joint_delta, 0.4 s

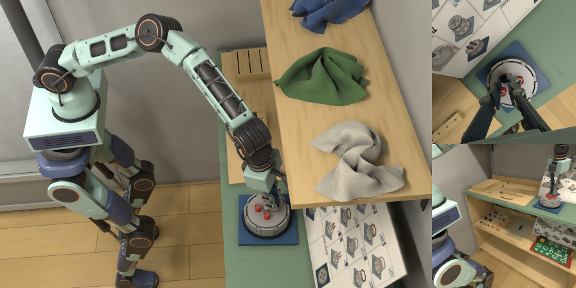R joints 13 61 -48 66 52 65 147, 579 -381 959, 17 -1 -99, -49 -87 -8, 15. Torso joints 398. Base. Camera 476 -1106 2109, -2 63 -77, 99 -8 -9

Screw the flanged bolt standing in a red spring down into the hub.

R458438510588476449360500 B500500500
